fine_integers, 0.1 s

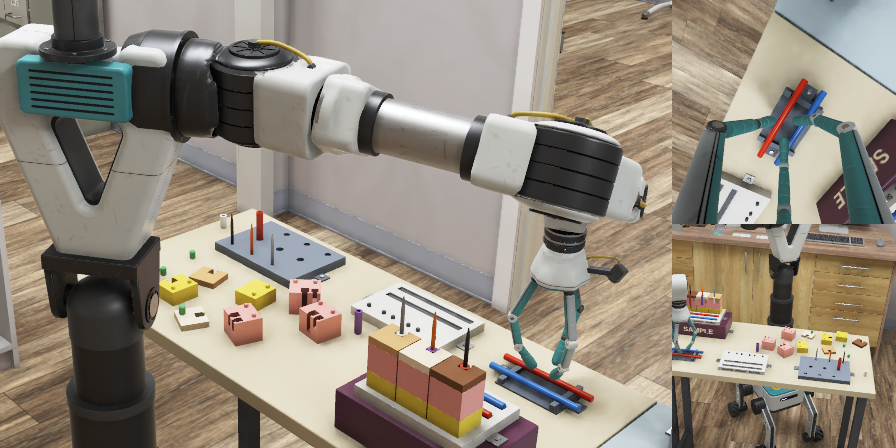R 245 -609 41, 0 0 -100, -82 57 0, 31, tips 0 -22 199, 19 11 200, -19 11 200. Base. Camera -1150 -524 902, 89 16 -42, 19 -98 3
24482,-60867,4103,14617,-27778,24,3066,0,-2168,19936,1879,1093,19974,-1879,1100,19969,0,0,0

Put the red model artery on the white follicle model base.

24685,-60834,3661,14614,-27782,21,3107,0,-2141,19984,1905,1120,19983,-1942,1105,19982,-3,5,1
